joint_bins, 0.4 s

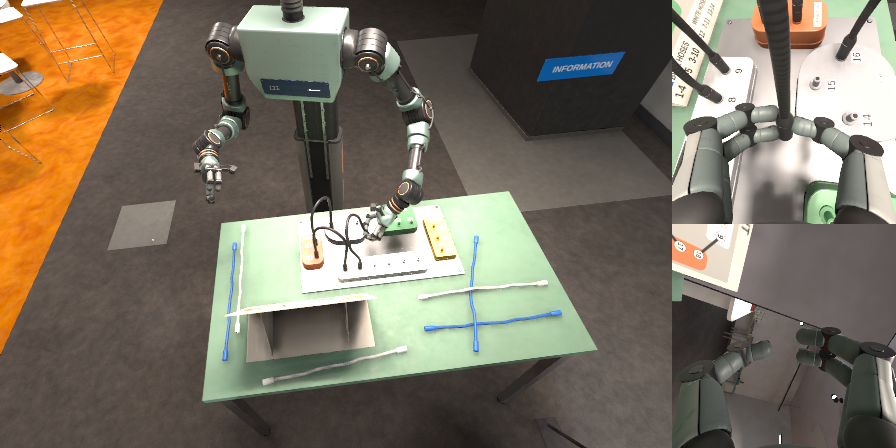R joints -14 11 128 51 -31 -59, 533 -161 421, 90 44 -1, -17 36 92, 23, tips 0 -20 129, 12 19 131, -12 20 131. L joints -23 34 96 78 -57 -1, 361 270 87, 31 -62 -72, -94 -33 -11, 10, tips 0 15 129, 12 -13 130, -12 -12 130. Torso joints 887. Base. Camera 1180 346 1188, -61 -14 -78, -17 98 -4

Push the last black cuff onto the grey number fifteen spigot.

128 128 128 128 128 128 46 128 128 128 128 128 128 128 128 128 106 113 132 160 176 110 0 128 128 128 128 128 128 128 128 128 128 128 128 128
